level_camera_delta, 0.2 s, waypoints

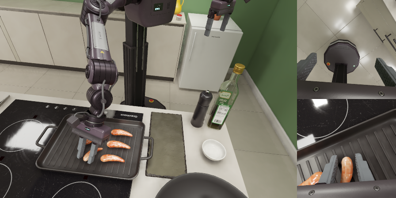R -175 536 320, -22 86 -47, -91 0 41, 33. L 314 260 795, 0 100 0, -77 0 -64, 110. Camera 567, 4 65 76, 100 -6 0

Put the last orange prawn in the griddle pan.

R502500498 L500500500500500500500
